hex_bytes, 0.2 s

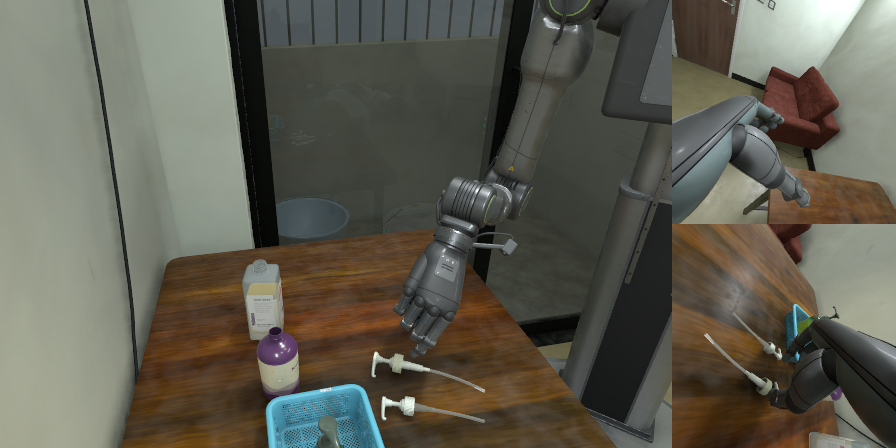R 134 553 598, -33 94 9, -26 0 -97, 32, tips 18 21 148, 18 90 149, 7 52 89, -12 48 79, -25 46 71. L 589 319 91, -79 52 -32, -42 -8 91, 114, tips 18 13 147, 25 -124 148, 5 -124 149, -15 -125 145, -33 -123 122. Camera 647, -1 48 88, 100 2 0

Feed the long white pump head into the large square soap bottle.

7CD7F48BE7FF914801B6C8008008008008008008008008008008008008008008007FD7FB7FF800800800000800800800800800800800800800800800800800800800
